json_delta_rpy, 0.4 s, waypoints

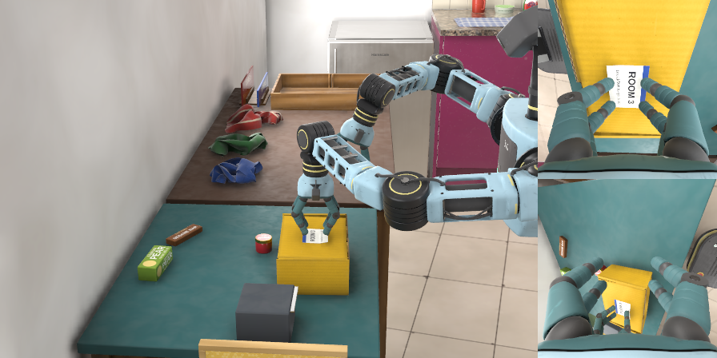R 491 -208 181, 40 2 -92, -92 -4 -40, 61, tips 19 -39 131, 19 39 131, -19 39 131, -19 -39 131. L 542 10 114, 1 0 -100, 100 6 1, 33, tips 19 25 131, 19 -25 131, -19 -25 131, -19 25 131. Base. Camera 425 1662 889, 13 -92 -37, -99 -12 -3

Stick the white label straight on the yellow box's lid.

{"right": {"position": {"x": -0.4, "y": 0.6, "z": 0.4}, "rotation": {"roll": -0.1, "pitch": 0.0, "yaw": 0.0}, "grip": 0.54, "thumb": {"thumb_x": 0.0, "thumb_y": 0.1, "thumb_z": 0.2}, "index": {"index_x": 0.0, "index_y": -0.3, "index_z": 0.0}, "middle": {"middle_x": 0.0, "middle_y": -0.4, "middle_z": 0.0}, "ring": {"ring_x": 0.0, "ring_y": -0.7, "ring_z": 0.0}}, "left": {"position": {"x": 1.2, "y": 0.2, "z": -10.7}, "rotation": {"roll": 0.0, "pitch": -1.9, "yaw": 0.0}, "grip": 0.31, "thumb": {"thumb_x": 0.0, "thumb_y": 0.6, "thumb_z": 0.0}, "index": {"index_x": 0.0, "index_y": -0.1, "index_z": -0.1}, "middle": {"middle_x": 0.0, "middle_y": 0.4, "middle_z": -0.1}, "ring": {"ring_x": 0.0, "ring_y": 0.7, "ring_z": 0.2}}, "base": {"forward": 0.1, "left": 0.2, "turn_left": 0.0}}
